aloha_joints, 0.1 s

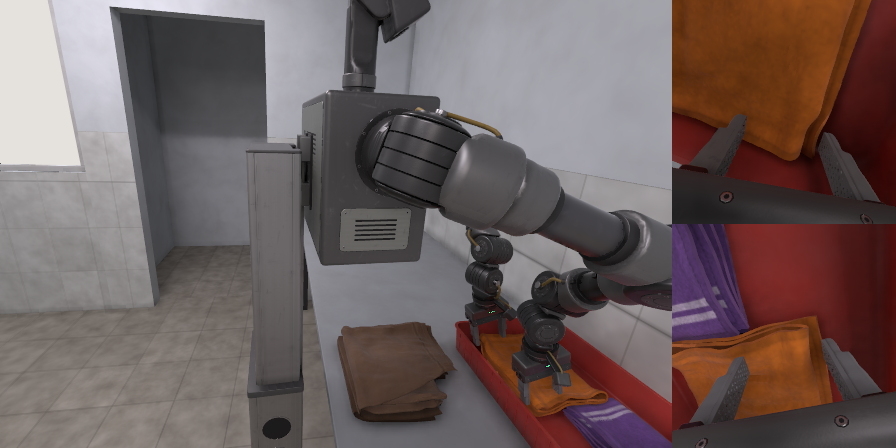R joints 72 17 -122 90 -48 -33 73, 499 -153 48, 28 -1 -96, -96 4 -28, 72. L joints 73 2 -124 80 -50 -27 76, 509 54 49, 28 -1 -96, -96 4 -28, 72. Torso joints 910. Base. Camera -117 -645 638, 19 93 -30, 98 -19 4
[1.267, 0.033, -2.156, 1.389, -0.871, -0.474, 1.319, 0.65, 1.257, 0.291, -2.131, 1.571, -0.829, -0.568, 1.271, 0.66, 0.910, 0.000, 0.000, 0.000]

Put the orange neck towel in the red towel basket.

[1.277, 0.035, -2.148, 1.406, -0.886, -0.476, 1.331, 0.65, 1.267, 0.296, -2.125, 1.587, -0.844, -0.569, 1.282, 0.66, 0.910, 0.000, 0.000, 0.000]
